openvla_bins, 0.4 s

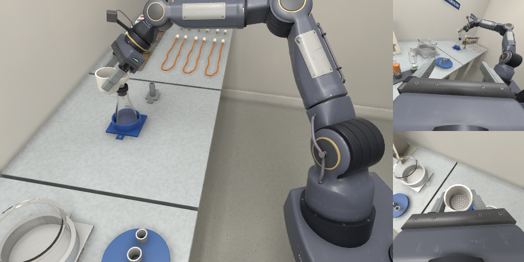R -246 -138 764, -69 69 22, -40 -62 67, 56. L 68 325 247, -40 -58 71, 89 -43 15, 110. Camera 664, 4 -74 -67

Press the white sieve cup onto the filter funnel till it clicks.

133 72 151 127 147 147 107 128 128 128 128 128 128 255
